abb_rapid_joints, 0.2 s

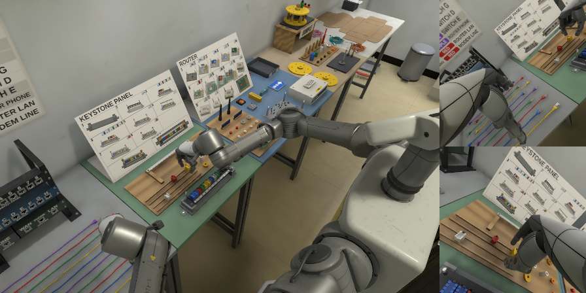R joints 63 25 -69 96 31 -85 81, 689 19 92, -1 0 -100, 100 -1 -1, 19, tips 15 27 134, 16 76 136, 6 47 79, -11 44 71. L joints 49 97 -62 130 59 -44 51, 563 398 191, -1 0 -100, -98 20 1, 104, tips 9 10 133, 25 -112 135, 6 -113 135, -11 -113 131. Torso joints 765. Base. Camera 122 562 995, 43 -57 -71, -77 -64 5
T_ROB_R: MoveAbsJ [63.3,25.3,-68.9,96.2,31.2,-84.8,81.2], vmax, fine, tool0;
T_ROB_R: g_MoveTo 18.6;
T_ROB_R: Set_thumb [14.6,26.5,133.8];
T_ROB_R: Set_index [16.2,75.8,135.7];
T_ROB_R: Set_middle [6.5,46.9,78.6];
T_ROB_R: Set_ring [-10.7,43.6,70.7];
T_ROB_L: MoveAbsJ [49.1,96.8,-62.1,129.6,59.3,-44.2,50.8], vmax, fine, tool0;
T_ROB_L: g_MoveTo 103.7;
T_ROB_L: Set_thumb [8.8,10.0,133.1];
T_ROB_L: Set_index [24.9,-112.4,134.9];
T_ROB_L: Set_middle [6.5,-112.6,135.3];
T_ROB_L: Set_ring [-11.4,-113.2,131.3];
Set_torso [764.8];
Set_base [0.0,0.0,0.0];

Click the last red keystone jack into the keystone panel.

T_ROB_R: MoveAbsJ [65.1,19.8,-70.0,85.9,30.8,-80.1,79.2], vmax, fine, tool0;
T_ROB_R: g_MoveTo 18.2;
T_ROB_R: Set_thumb [14.6,27.3,133.8];
T_ROB_R: Set_index [16.0,75.0,135.6];
T_ROB_R: Set_middle [6.6,46.7,79.6];
T_ROB_R: Set_ring [-10.7,43.5,70.3];
T_ROB_L: MoveAbsJ [49.2,96.8,-62.1,129.7,59.3,-44.3,50.8], vmax, fine, tool0;
T_ROB_L: Set_thumb [8.8,9.9,133.1];
T_ROB_L: Set_index [24.9,-112.5,134.8];
